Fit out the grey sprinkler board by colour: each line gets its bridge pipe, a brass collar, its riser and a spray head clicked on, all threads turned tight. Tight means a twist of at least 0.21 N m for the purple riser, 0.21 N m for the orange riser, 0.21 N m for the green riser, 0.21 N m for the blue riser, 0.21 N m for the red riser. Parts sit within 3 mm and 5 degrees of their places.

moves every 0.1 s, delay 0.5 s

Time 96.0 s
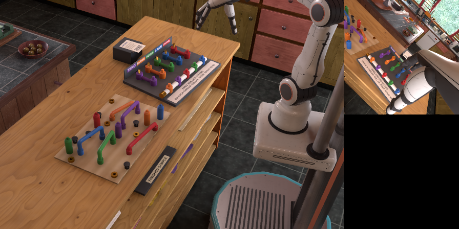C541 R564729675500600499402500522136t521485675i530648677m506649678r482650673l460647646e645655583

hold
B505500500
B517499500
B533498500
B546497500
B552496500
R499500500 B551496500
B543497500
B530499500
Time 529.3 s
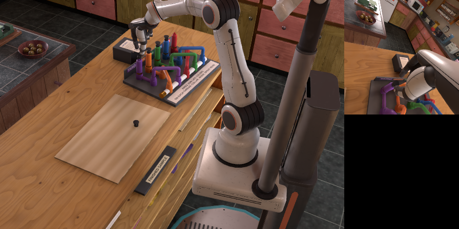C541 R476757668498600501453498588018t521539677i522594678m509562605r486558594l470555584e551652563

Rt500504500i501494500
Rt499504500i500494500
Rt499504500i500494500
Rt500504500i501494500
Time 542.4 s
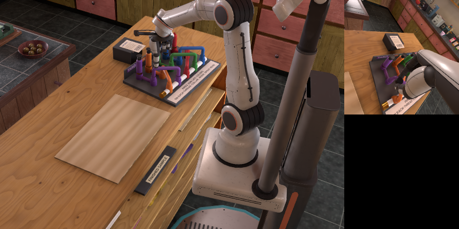C541 R498761655500600493486507599007t521546676i522585678m510564589r485560580l469559572e558646554

R511495552
R512495552501500500500
R512495550
R511495550
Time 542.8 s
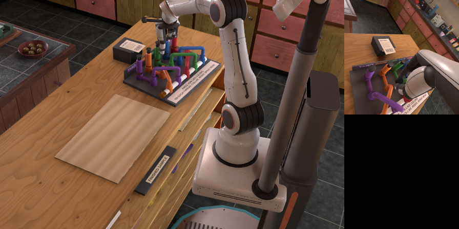C541 R503759678500600493486507599007t522547676i523586678m510564589r486561579l469559572e556653568

R510497549
R510501546
R509506538
R507508534
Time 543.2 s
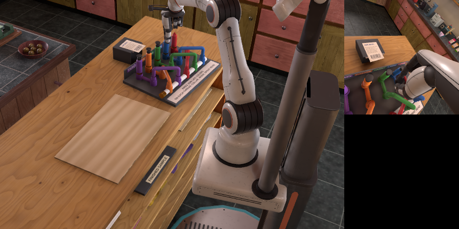C541 R509757701501600492486508599007t522547676i523586678m510564589r486561579l469559572e555664583

R505511526
R503515515
R501511506501500500500
R500504501
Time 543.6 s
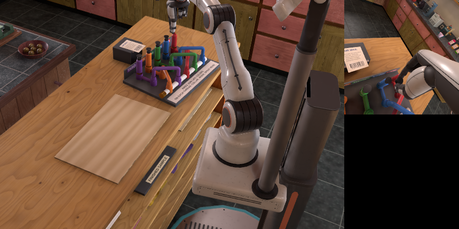C541 R515756721501600492486508599007t522547676i523586678m510564589r486561579l469559572e555681598

hold
R500499498
hold
hold
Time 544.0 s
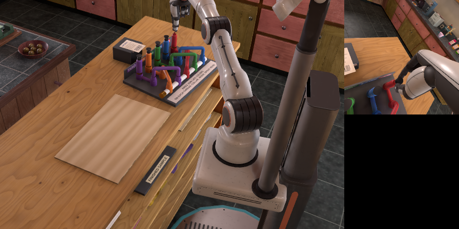C541 R517761731501600492486508599007t522547676i523586678m510564589r486561579l469559572e555693604

hold
hold
R500498498
hold
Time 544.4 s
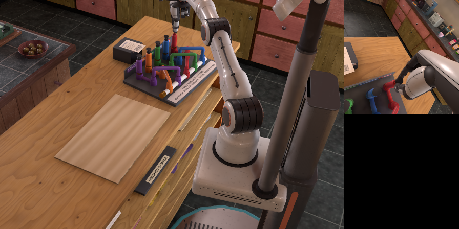C541 R517762731501600493486507599007t522547676i523586678m510564589r486561579l469559572e555694604

R501498498
R501499498
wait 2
R502501497499500499500
R502502497498500499500
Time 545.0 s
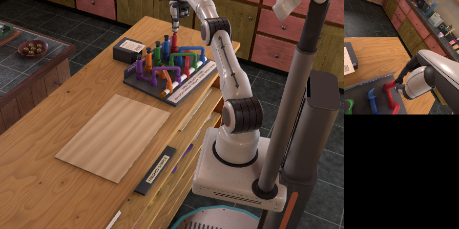C541 R517762731501600493486507599007t522547676i523586678m510564589r486561579l469559572e555693604

R501503498
R501503499
hold
hold
hold
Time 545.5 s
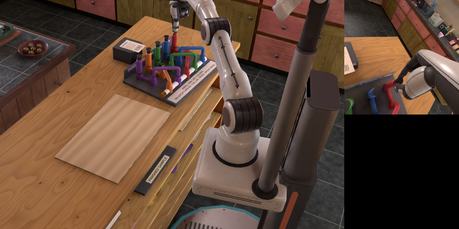C541 R517763731502600492486509599007t522547676i523586678m510564589r486561579l469559572e555695605

Rt501507498i501493498
Rt500502500i500498500
Rt500499500i500501500
Rt500499500i500501500
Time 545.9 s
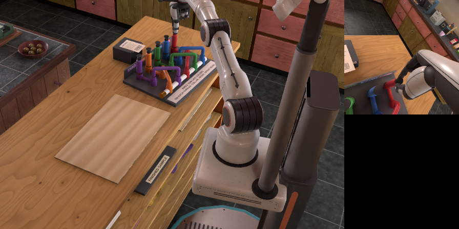C541 R517764731502600491486509599007t522547676i523586678m510564589r486561579l469559572e555695605

Rt500498500i500502500
Rt500498500i499502500
Rt500495500i499506500m500500503r500499502l500499502
Rm500498509r501495505l501496504
Rm500499506r500497508l500499506
Rm499499509r500499505l501499504
